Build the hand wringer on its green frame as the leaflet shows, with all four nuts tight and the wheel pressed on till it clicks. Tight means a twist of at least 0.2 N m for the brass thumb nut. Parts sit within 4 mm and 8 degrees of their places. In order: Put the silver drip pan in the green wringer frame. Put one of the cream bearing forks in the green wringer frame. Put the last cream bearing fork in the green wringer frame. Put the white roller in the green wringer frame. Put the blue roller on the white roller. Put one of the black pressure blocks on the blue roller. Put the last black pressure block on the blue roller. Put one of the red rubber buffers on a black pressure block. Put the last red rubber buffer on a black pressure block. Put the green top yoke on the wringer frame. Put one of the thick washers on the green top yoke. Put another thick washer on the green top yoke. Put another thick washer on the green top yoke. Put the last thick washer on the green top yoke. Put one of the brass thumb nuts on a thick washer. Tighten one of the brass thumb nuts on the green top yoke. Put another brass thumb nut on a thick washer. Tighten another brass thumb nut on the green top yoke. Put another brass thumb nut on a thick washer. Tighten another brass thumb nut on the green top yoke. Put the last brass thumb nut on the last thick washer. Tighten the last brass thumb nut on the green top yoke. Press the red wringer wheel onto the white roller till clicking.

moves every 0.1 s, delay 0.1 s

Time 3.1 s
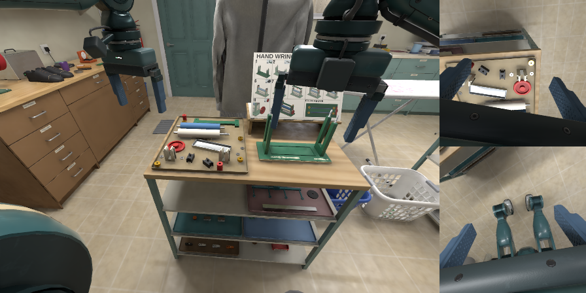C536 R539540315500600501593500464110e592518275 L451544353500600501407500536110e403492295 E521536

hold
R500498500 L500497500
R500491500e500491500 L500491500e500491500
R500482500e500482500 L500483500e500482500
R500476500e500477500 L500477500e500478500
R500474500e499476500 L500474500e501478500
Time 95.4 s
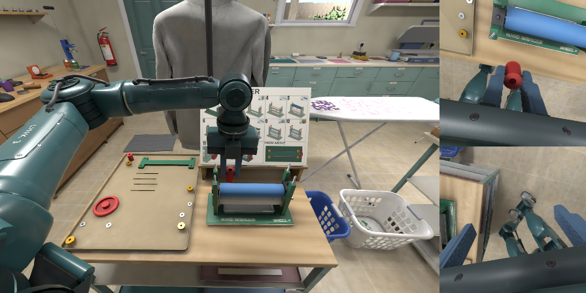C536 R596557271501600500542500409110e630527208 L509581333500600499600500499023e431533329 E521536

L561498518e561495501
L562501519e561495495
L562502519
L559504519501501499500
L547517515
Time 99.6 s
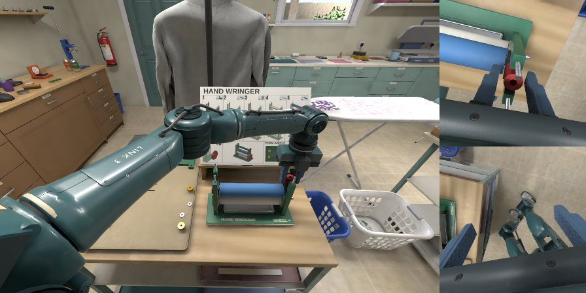C536 R596557271500600500542500409110e630527208 L555605346500600500600500500036e484544322 E521536

L500463501
L500455500
L500453500
L500458500e502476496
L500468500
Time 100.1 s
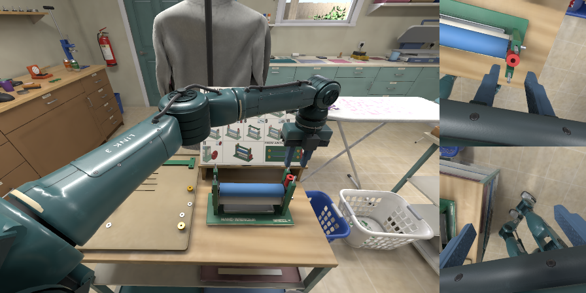C536 R596557271500600500542500409110e630527208 L555585346500600500600500500036e484534322 E521536

L500478500
L500489499
hold
hold
hold
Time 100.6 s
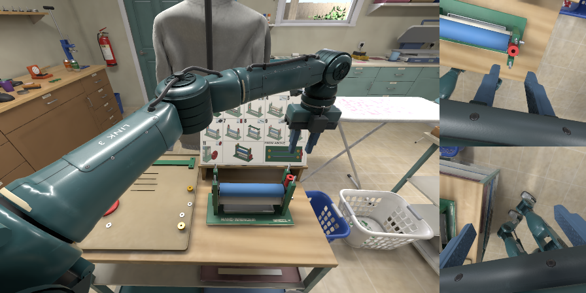C536 R596557271500600500542500409110e630527208 L555575346500600500600500499036e485529320 E521536

B500502496
B501509485
B502517471
L499500501 B504524460
B505526456
B504524459
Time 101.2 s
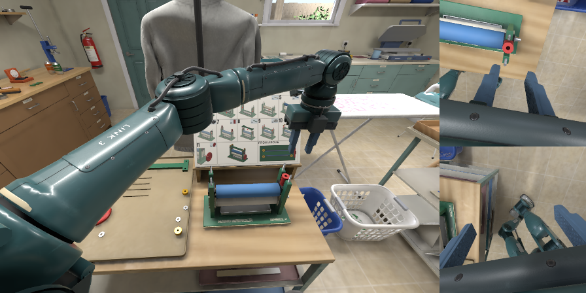C536 R596557271500600501542500409110e630527208 L555575346500600500600500500036e485529320 E521536

B503519468
B502511481
hold
L501500500
hold
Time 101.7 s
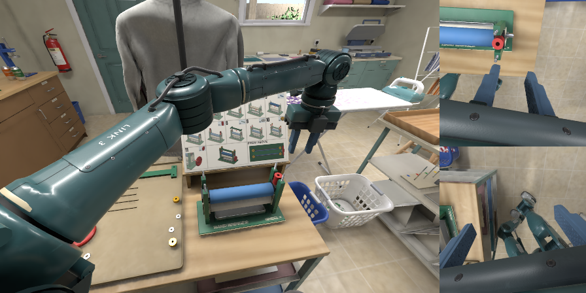C536 R597557271501600500542500409110e630527208 L555575346500600500600500499036e485529320 E521536

hold
hold
hold
hold
L488502502501499500504
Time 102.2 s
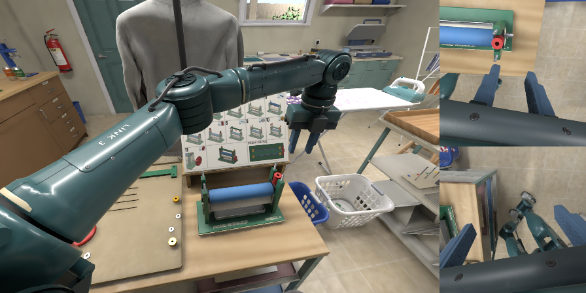C536 R596557271500600500542500409110e630527208 L555575346500600500600500499036e485529320 E521536

L474505505502497500500
L458508508502495500500
L446510509503493500500
L438511510503492500500e436502515
L436512511503492501500e435501508
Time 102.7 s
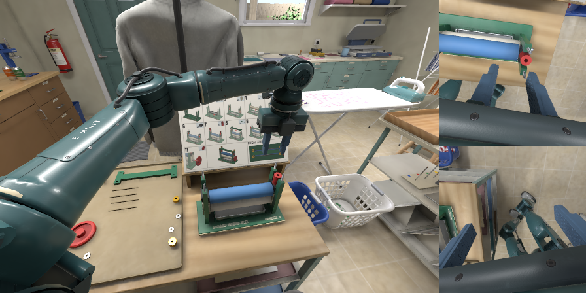C536 R596557271500600500542500409110e630527208 L535578350500600505600500508040e466530328 E521536

L436512511503492501500
L436512511504492501500
L435514511504492501500
L436515511503492502500e446507489
L438517511503492502500e450504485
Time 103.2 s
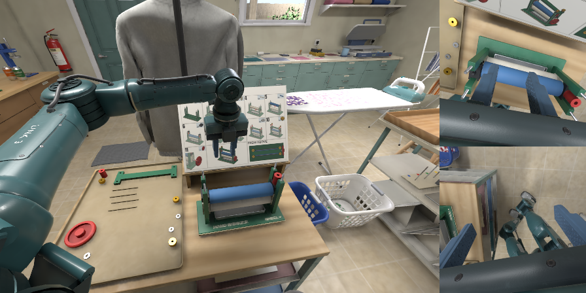C536 R597557271500600500542500409110e630527208 L499585356498599512597499523040e431533329 E521536

L438519512503492501500
L438520512503492501500
L438521512504492502500
L439521512504492502500
L439520512503492502500
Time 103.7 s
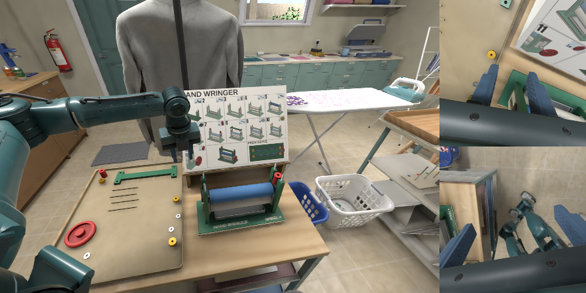C536 R596557271500600500542500409110e630527208 L465596363493598518593500538040e405538318 E521536

L439520513503492502500
L439521515503492502500e474504476
L439520517503493502500e479502478
L440520517504493502500e483503481
L440520517504492502500e486503483
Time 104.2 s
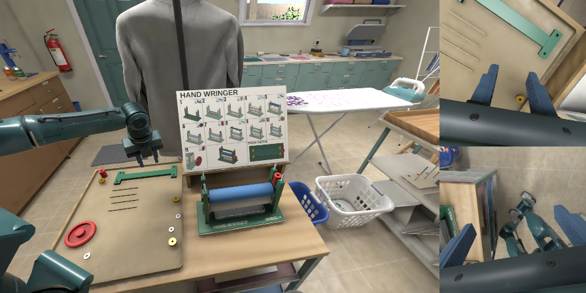C536 R596557271500600501542500409110e630527208 L431607371487597522586500551040e389541305 E521536

L439520517503492502500
L439520517503493502500
L439520516503493502500
L440519516503492503500
L442519517504492503500
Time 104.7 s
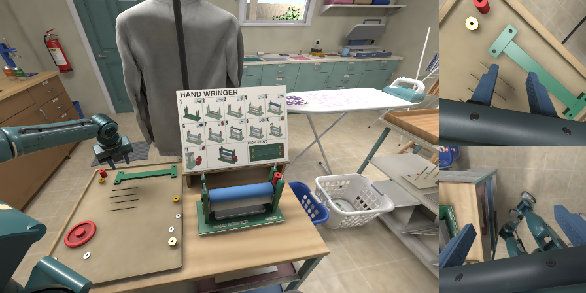C536 R596557271500600501542500409110e630527208 L397618380480595525578500563040e384543299 E521536

L450517515503494502500
L460513512502495502500
L473508508502496501500
L485505505
L493502503
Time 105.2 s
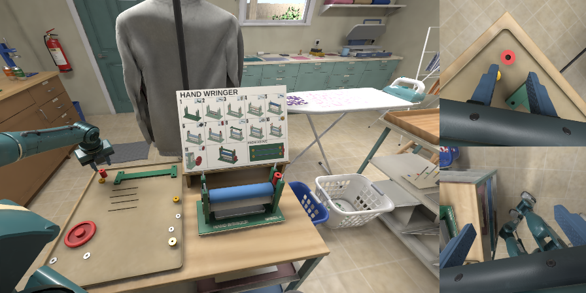C536 R596557271500600500542500409110e630527208 L374626386474593526571500570040e387546301 E521536

hold
hold
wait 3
L501500501
L502500501
hold
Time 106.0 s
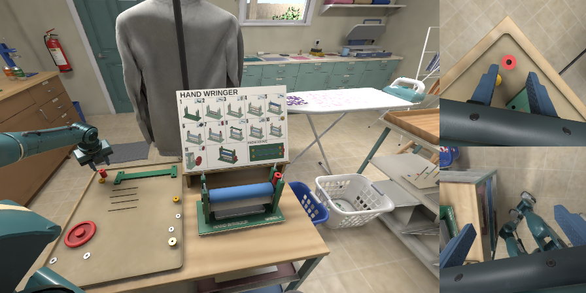C536 R596557271500600500542500409110e630527208 L373626386474593527571500570040e387547302 E521536

hold
hold
L496508499
L492516498500499501500
L492519499
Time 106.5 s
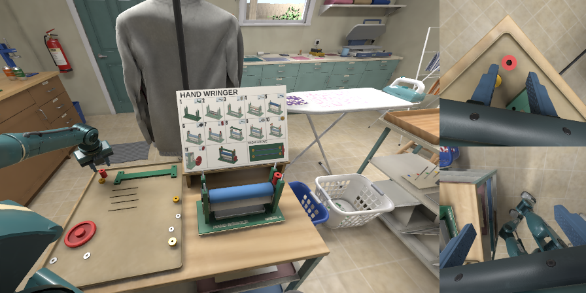C536 R596557271500600500542500409110e630527208 L373628386474593527571500570040e387547302 E521536

L494518502e508505508
L495517503
L496514504
L498508502
L499502501
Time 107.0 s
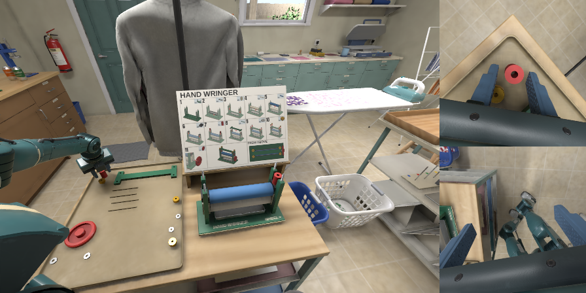C536 R596557271500600500542500409110e630527208 L370637387473593526571500571040e392551306 E521536

hold
L500500500500500500460
hold
hold
hold
hold
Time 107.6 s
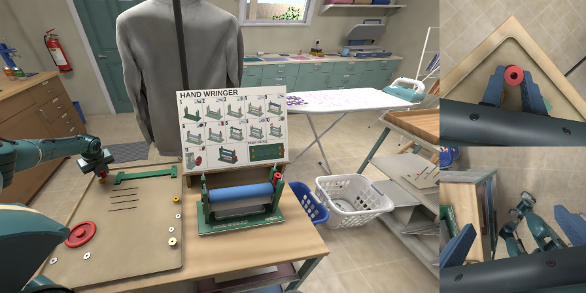C536 R596557271500600500542500409110e630527208 L370637388473593527571500571023e392552307 E521536

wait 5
L499500500
hold
hold
hold
L500487500
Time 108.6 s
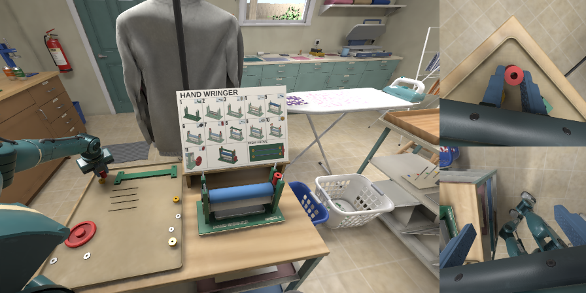C536 R596557271500600500542500409110e630527208 L369637388473593527571500571023e392552307 E521536

L503475498
L516471493500503500500
L531473487500505500500
L543474482500506500500
L550476480500508499500
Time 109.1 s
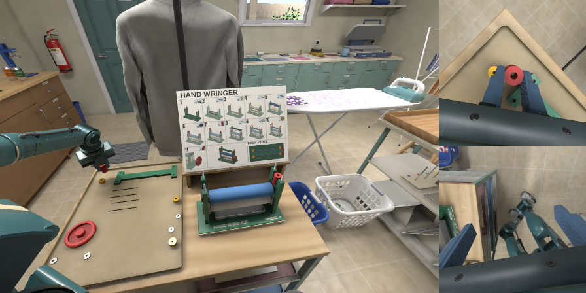C536 R596557271500600500542500409110e630527208 L379625384474592528574500567023e386546300 E521536

L553477479499508499500
L553478478499508500500
L553478478500508500500
L553477478500508500500
L553478478499508500500
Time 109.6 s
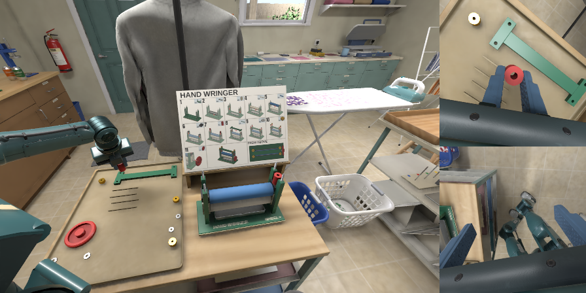C536 R596557271500600500542500409110e630527208 L407612372479592532584500555023e380543293 E521536

L554478478499508500500
Re500500499 L554478478499508499500e507495512
L553478478499508499500
L553477478499509500500
L554478478499509500500
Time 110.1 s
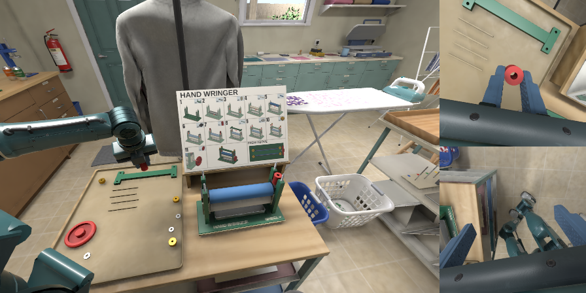C536 R596557271500600500542500409110e630526208 L436599360485593535591500542023e383541297 E521536

L553478479500508500500
L553478479500508500500
L553478478500508500500e531489530
L553478478499508500500e535485530
L553479478499508500500
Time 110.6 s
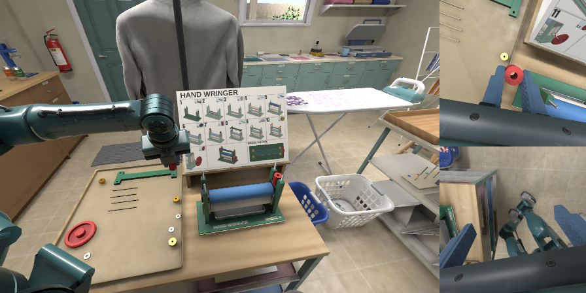C536 R596557271501600500542500409110e630526208 L463588349489592537596500528023e396538311 E521536

L551485479500508500500
L539505484500506500500
L525525490500504500500
L512530495
L503524498
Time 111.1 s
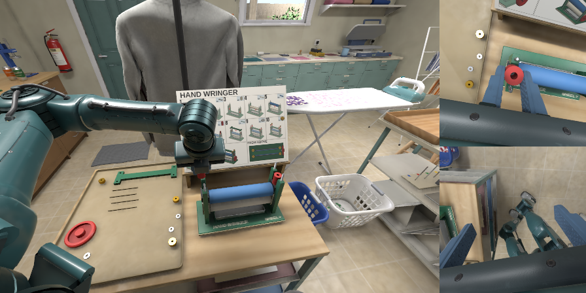C536 R596557271500600500542500409110e630526208 L486587340493592537599501517023e415535324 E521536

L500513500
hold
L500500500
hold
L500501500
L500508499499500499500
L501515499498499499500
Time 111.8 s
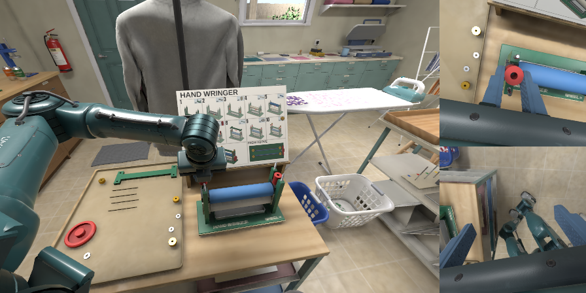C536 R596557271500600500542500409110e630526208 L487593339494592538599500516023e416538324 E521536

L501515499
L501513499
L500511500
L500511500
L500511500
